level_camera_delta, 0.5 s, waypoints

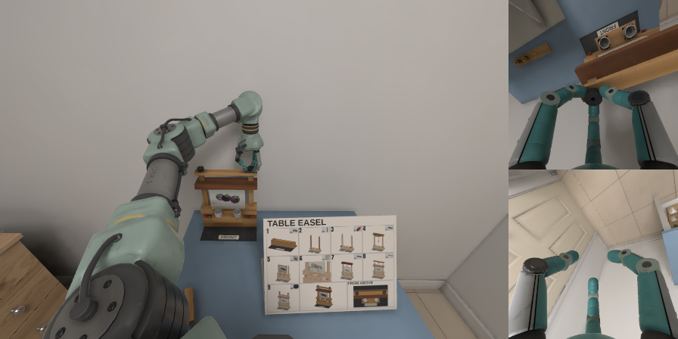R 607 297 -93, 47 87 11, -41 10 91, 51, tips 0 -33 146, 29 16 147, -29 17 146. L -14 374 639, 0 100 2, -99 0 -12, 22, tips 0 19 146, 17 -11 147, -17 -8 146. Base. Head 48 31. Camera 694, 0 51 86, 100 0 0

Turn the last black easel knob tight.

R500500500500500500499t500500500i500500499m500501500 L499500500499638503485t500492496i491509495m513504494 B500500500 E499500
